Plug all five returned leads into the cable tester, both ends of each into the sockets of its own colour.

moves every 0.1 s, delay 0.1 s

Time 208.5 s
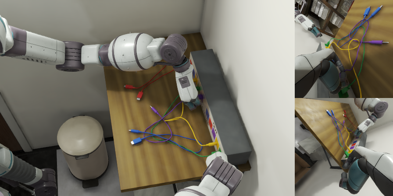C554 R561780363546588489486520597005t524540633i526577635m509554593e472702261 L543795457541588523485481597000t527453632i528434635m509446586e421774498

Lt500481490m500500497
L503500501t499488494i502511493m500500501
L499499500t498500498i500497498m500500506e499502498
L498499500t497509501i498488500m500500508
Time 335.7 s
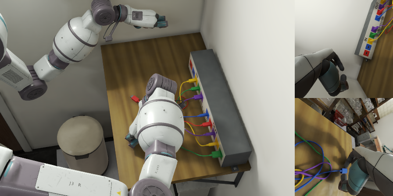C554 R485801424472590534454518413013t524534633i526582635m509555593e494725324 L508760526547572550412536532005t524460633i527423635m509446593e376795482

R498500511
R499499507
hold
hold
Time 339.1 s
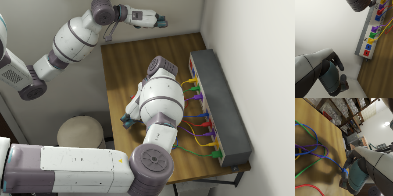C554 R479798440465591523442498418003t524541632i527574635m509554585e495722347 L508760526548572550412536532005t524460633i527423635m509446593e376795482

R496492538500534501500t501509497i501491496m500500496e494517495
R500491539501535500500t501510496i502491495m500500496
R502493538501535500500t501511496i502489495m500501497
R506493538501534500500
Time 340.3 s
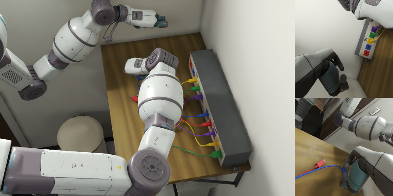C554 R493790484518592535412498548003t524541633i527574636m509555579e493727347 L508760526547572550412536532005t524460633i527423635m509446593e376795482

R532495523500534499500
R535495515500535500500
R537495506501535500500
R538495496501534499500
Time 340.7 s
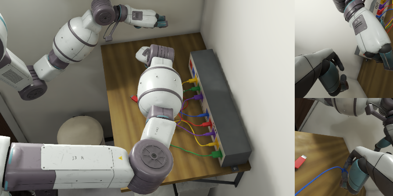C554 R507789493531593521445499584003t524541633i527574636m509555579e495721351 L508760526547572550412536532005t524460633i527423635m509446593e376795482

R538497489501532499500
R539499487501522499500
R540501488500512499500
R537504492t502509496i502490495
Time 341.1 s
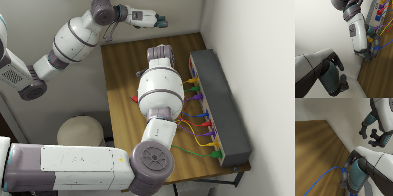C554 R522787489537593507484498599003t524541633i527574636m509555579e495721349 L508760526547572550412536532005t524460633i527423635m509446593e376795482

R530508497t501505498i501493497m500501499e501497503
R521510500i501494497
R515507502
R507504501
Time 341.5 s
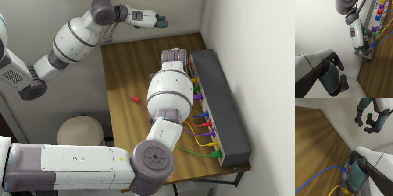C554 R535790487538592505488499599004t524541633i527574636m509556578e496720349 L509760526547572550412535532005t524460633i527423635m509446593e376795482

hold
L500500500
hold
R501500501501500500500
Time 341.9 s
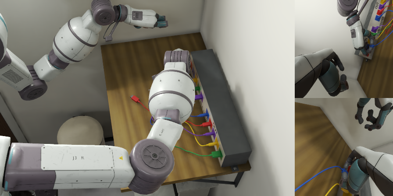C554 R537791487538592506488499599004t524541633i527574636m509556578e495721350 L508760526548572550412536532005t524460633i527423635m509446593e376795482

R505501501503502504500
R509501501506503507500
R509501501
R507502501502500502500
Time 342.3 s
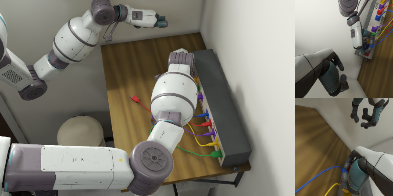C554 R539791487533594510491493599004t524541633i527574636m509556578e495722350 L508760526548572550412536532005t524460633i527423635m509446593e376795482

R504500501
R503501501
R503500501
hold
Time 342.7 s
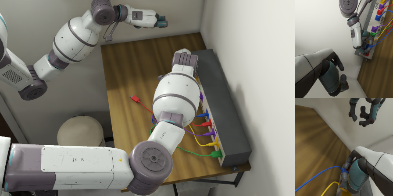C554 R541792488532594511490492599004t524541633i527574635m509556578e495723350 L508760526548572550412536532005t524460633i527423635m509446593e376795482

R502500500m500500501
Rt501506498i501493497
Rt501507497i501492496
Rt501509497i502491496
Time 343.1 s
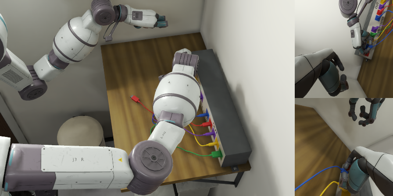C554 R541792488532594511490492599004t525540633i527574635m509556579e495723351 L508760526548572550412536532005t524460633i527423635m509446593e376795482

Rt501510496i502490495
R500501500500500499500t501511495i502489494
R500501500500500498500t501508497i501492496m500500499
R500501500501500498500t501506498i501493497
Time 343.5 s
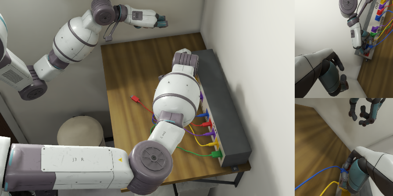C554 R541792488533594510490492599004t525541633i527573635m509556579e495723351 L508760526548572550412536532005t524460633i527423635m509446593e376795482

R501501500502500498500t501505498i501495497
R501501500501500498500
R502500500499500499500
Rt500507497i501493497m500500501
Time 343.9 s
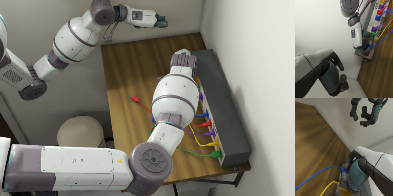C554 R541792488536593511490492599004t525540633i527573635m509556578e494724350 L508760526548572550412536532005t524460633i527423635m509446593e376795482

Rt500506498i501495498
Rt500507497i501494497
Rt500508497i501493497
Rt500510496i501491496
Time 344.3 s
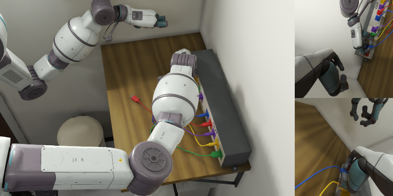C554 R541792488536593511490493599004t525540634i527573635m509556579e495723350 L508760526548572550412536532005t524460633i527423635m509446593e376795482

R500500500498499500500t500511495i502490495
R500500501496499500500
R500500501495499499500
R500500501495500499500
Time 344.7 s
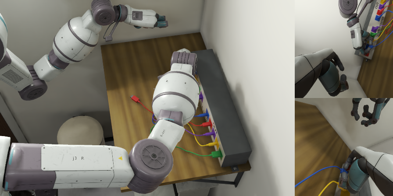C554 R541792488536593508489496599004t525540634i527573635m509556579e495722351 L509760526548572550412536532005t524460633i527423635m509446593e376795482

hold
Rt501510496i502491496
Rt500509496i501492496
Rt500505498i500496498m500500499
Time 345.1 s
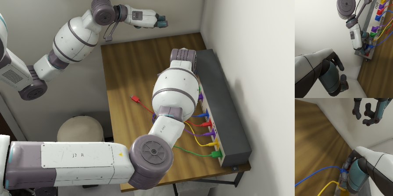C554 R541792488536593504489500599004t525540634i527573635m509556579e495721353 L508760526548572550412536532005t524460633i527423635m509446593e376795482

R500500501
R500500501499501500500t500506497i501495497
R500499501499502500500
Ri501496498
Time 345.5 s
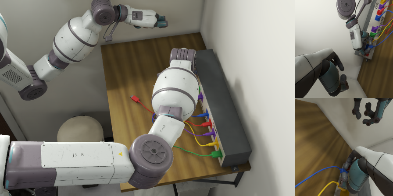C554 R541792488536593503490500600004t525540634i527573635m509556578e495720354 L508760526548572550412536532005t524460633i527423635m509446593e376795482

R501500500i501495498
Rt500505497i501496498
Rt500506497m500500501
Rt500507497i501494497
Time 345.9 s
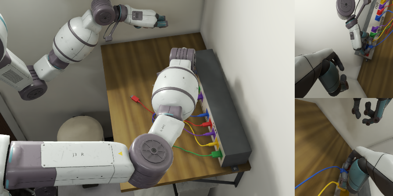C554 R541791488536593503491500600004t525540634i527573635m509556578e495720354 L508760526548572550412536532005t524460633i527423635m509446593e376795482

Rt500508497i501493497
Rt500510496i501491496
R500500501499500499500t501511495i502490495
R500500501497501498500t501512495
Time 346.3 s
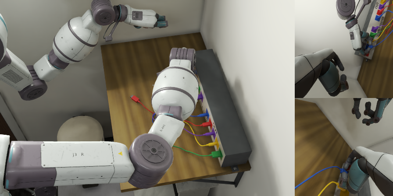C554 R541791488536593503491501600004t525540634i527573635m509556579e495720354 L508760526548572550412536532005t524460633i527423635m509446593e376795482

R500500501497500498500i502490495
R500500501497500499500e501493505
Re501495503
R501500501500500499500
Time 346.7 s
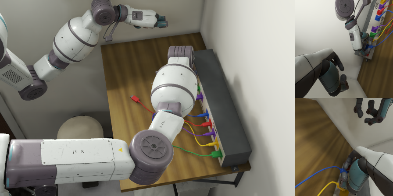C554 R541791488538592499491505600004t525540634i528573635m509556579e495719356 L508760526547572550412536532005t524460633i527423635m509446593e376795482

hold
R501500500
hold
hold
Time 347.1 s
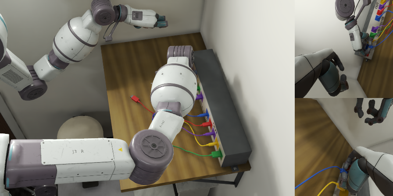C554 R541791488539592499491505600004t525540634i527573635m509556579e495718356 L508760526548572550412536532005t524460633i527423635m509446593e376795482

hold
R497500499
R493500499
R489500499t500510495i501492496
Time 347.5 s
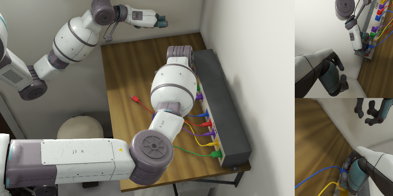C554 R540791488539592499491505600004t525540634i527573635m509556579e496718356 L509760526548572550412536532005t524460633i527423635m509446593e376795482

R486501500t500507496i500495497m500500499
R482503501501497499500t501505497i500496498
R480506502502495498500
R482511503502493497500
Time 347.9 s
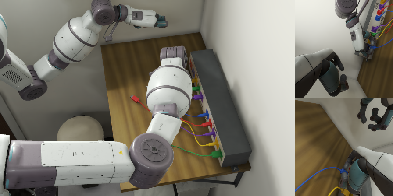C554 R534792488540592501489504599004t524540634i527573635m509556578e495720354 L508760526548572550412536532005t524460633i527423635m509446593e376795482

R484514503503492497500e498507495
R488514503503492497500
R491513502503493497500
R492513501502495498500
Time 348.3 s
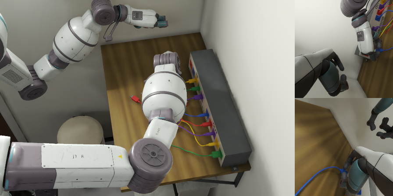C554 R528797490544589509478501598004t524540634i527573635m509556578e495723352 L508760526548572550412536532005t524460633i527423635m509446593e376795482

R494511501501497499500
R497507501501498499500
R498505501
R499503500500500500500
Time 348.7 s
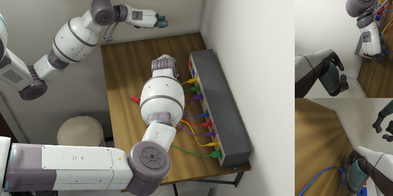C554 R526801491545588512474500597004t524540633i527573635m509556578e493726351 L508760526548572550412536532005t524460633i527423635m509446593e376795482

hold
Rt501506497i501494497m500500501
Rt501508497i501493497
Rt501506497i501495497
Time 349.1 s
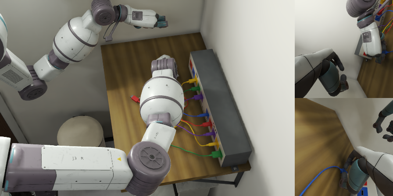C554 R526802491545588512474500597004t524540633i527573635m509556579e493726351 L508760526547572550412536532005t524460633i527423635m509446593e376795482

Rt500502499i500498499m500500499
R500500500t500499500i500501500m500500499
hold
R500499500i500502500
Rt500498500
